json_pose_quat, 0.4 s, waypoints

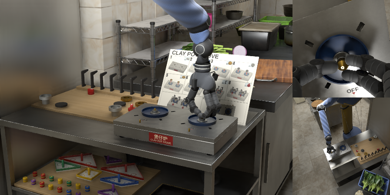R 313 -1051 873, -1 0 -100, -75 -66 0, 9, tips 0 -17 158, 15 16 159, -15 12 159. Base. Camera -1323 -909 1450, 96 4 -29, 4 -100 -2
{"arm": {"position": [0.313, -1.051, 0.873], "rotation": [0.000, -0.910, 0.414, 0.004], "gripper": 0.009, "thumb": [0.000, -0.017, 0.158], "index": [0.015, 0.016, 0.159], "middle": [-0.015, 0.012, 0.159]}, "base": [0.000, 0.000, 0.000]}

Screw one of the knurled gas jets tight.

{"arm": {"position": [0.315, -1.052, 0.872], "rotation": [0.000, -0.697, 0.717, 0.003], "gripper": 0.000, "thumb": [0.000, -0.010, 0.155], "index": [0.015, 0.010, 0.158], "middle": [-0.015, 0.008, 0.157]}}
